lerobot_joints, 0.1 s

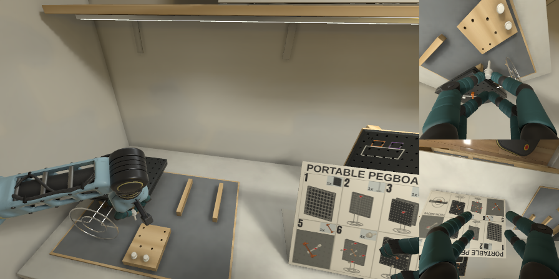R joints 137 74 -114 138 -80 81 134, 382 -213 1155, 32 11 -94, -32 95 0, 55, tips 19 -36 131, 19 35 131, -19 36 131, -19 -36 131. L joints 38 78 -43 135 56 -104 23, 384 366 1024, 19 40 -90, -90 43 0, 7, tips 19 10 130, 19 -13 131, -19 -6 128, -19 5 128. Torso joints 768. Base. Head 21 34. Camera 135 32 1486, 77 30 -57, 36 -93 0
{"right_j1.pos": 136.9, "right_j2.pos": 74.1, "right_j3.pos": -113.7, "right_j4.pos": 138.0, "right_j5.pos": -79.6, "right_j6.pos": 81.3, "right_j7.pos": 134.1, "right_grip.pos": 49, "right_thumb_x.pos": 18.6, "right_thumb_y.pos": -36.0, "right_thumb_z.pos": 131.1, "right_index_x.pos": 18.6, "right_index_y.pos": 35.4, "right_index_z.pos": 131.1, "right_middle_x.pos": -18.6, "right_middle_y.pos": 35.6, "right_middle_z.pos": 130.8, "right_ring_x.pos": -18.6, "right_ring_y.pos": -35.5, "right_ring_z.pos": 130.6, "left_j1.pos": 37.9, "left_j2.pos": 78.4, "left_j3.pos": -43.1, "left_j4.pos": 135.0, "left_j5.pos": 56.1, "left_j6.pos": -104.5, "left_j7.pos": 22.9, "left_grip.pos": 6, "left_thumb_x.pos": 18.6, "left_thumb_y.pos": 9.6, "left_thumb_z.pos": 130.3, "left_index_x.pos": 18.6, "left_index_y.pos": -13.2, "left_index_z.pos": 130.7, "left_middle_x.pos": -18.6, "left_middle_y.pos": -6.4, "left_middle_z.pos": 128.2, "left_ring_x.pos": -18.6, "left_ring_y.pos": 4.8, "left_ring_z.pos": 128.1, "t1.pos": 767.6, "forward.pos": 0.0, "left.pos": 0.0, "turn_left.pos": 0.0, "pan.pos": 21.2, "tilt.pos": 34.3}

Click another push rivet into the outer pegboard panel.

{"right_j1.pos": 136.9, "right_j2.pos": 74.0, "right_j3.pos": -113.7, "right_j4.pos": 137.9, "right_j5.pos": -79.6, "right_j6.pos": 81.3, "right_j7.pos": 134.1, "right_grip.pos": 50, "right_thumb_x.pos": 18.6, "right_thumb_y.pos": -36.2, "right_thumb_z.pos": 131.1, "right_index_x.pos": 18.6, "right_index_y.pos": 35.7, "right_index_z.pos": 131.1, "right_middle_x.pos": -18.6, "right_middle_y.pos": 35.4, "right_middle_z.pos": 130.7, "right_ring_x.pos": -18.6, "right_ring_y.pos": -35.2, "right_ring_z.pos": 130.7, "left_j1.pos": 37.3, "left_j2.pos": 88.0, "left_j3.pos": -40.8, "left_j4.pos": 127.1, "left_j5.pos": 60.6, "left_j6.pos": -92.6, "left_j7.pos": 9.1, "left_grip.pos": 0, "left_thumb_x.pos": 18.6, "left_thumb_y.pos": -1.4, "left_thumb_z.pos": 126.3, "left_index_x.pos": 18.6, "left_index_y.pos": 5.8, "left_index_z.pos": 121.8, "left_middle_x.pos": -18.6, "left_middle_y.pos": 4.5, "left_middle_z.pos": 122.3, "left_ring_x.pos": -18.6, "left_ring_y.pos": -6.1, "left_ring_z.pos": 122.1, "t1.pos": 767.6, "forward.pos": 0.0, "left.pos": 0.1, "turn_left.pos": 0.0, "pan.pos": 21.1, "tilt.pos": 34.4}
